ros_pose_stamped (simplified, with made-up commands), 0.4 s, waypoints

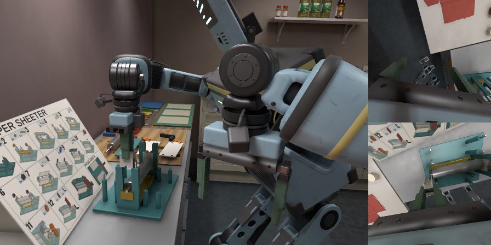R 489 70 191, 0 0 -100, -40 -92 0, 20. L 329 418 240, 0 0 -100, 70 -71 -1, 110. Base. Camera 506 747 471, -24 -93 -27, -97 24 3
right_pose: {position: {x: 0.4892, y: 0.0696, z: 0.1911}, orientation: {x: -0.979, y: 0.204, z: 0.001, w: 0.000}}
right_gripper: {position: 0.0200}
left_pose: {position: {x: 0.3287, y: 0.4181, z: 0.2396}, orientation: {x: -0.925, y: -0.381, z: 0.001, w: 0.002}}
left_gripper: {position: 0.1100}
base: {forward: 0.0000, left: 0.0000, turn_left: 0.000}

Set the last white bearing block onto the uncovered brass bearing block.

right_pose: {position: {x: 0.4894, y: 0.0689, z: 0.1530}, orientation: {x: -0.979, y: 0.204, z: -0.001, w: 0.000}}
right_gripper: {position: 0.0112}
left_pose: {position: {x: 0.3289, y: 0.4183, z: 0.2395}, orientation: {x: -0.925, y: -0.381, z: 0.001, w: 0.002}}
base: {forward: 0.0001, left: 0.0001, turn_left: 0.000}
